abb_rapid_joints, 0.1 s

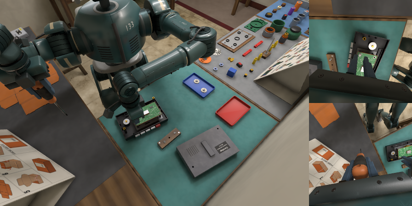R joints 130 70 -89 121 -54 116 -122, 291 -295 250, -3 0 -100, -3 100 0, 32. L joints 102 7 -94 91 -78 88 -3, 410 -47 85, 0 0 -100, -100 -8 0, 18. Torso joints 264. Base. Camera 756 -77 676, -53 18 -83, 39 92 -5
T_ROB_R: MoveAbsJ [130.2,70.2,-88.5,120.8,-54.2,116.2,-122.2], vmax, fine, tool0;
T_ROB_R: g_MoveTo 31.5;
T_ROB_L: MoveAbsJ [101.7,7.3,-93.7,90.8,-78.2,87.5,-2.7], vmax, fine, tool0;
T_ROB_L: g_MoveTo 17.6;
Set_torso [264.3];
Set_base [0.0,0.0,0.0];

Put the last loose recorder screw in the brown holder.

T_ROB_R: g_MoveTo 0.5;
T_ROB_L: MoveAbsJ [100.6,7.4,-94.6,90.9,-79.3,86.5,-2.8], vmax, fine, tool0;
Set_base [-0.2,0.0,0.0];
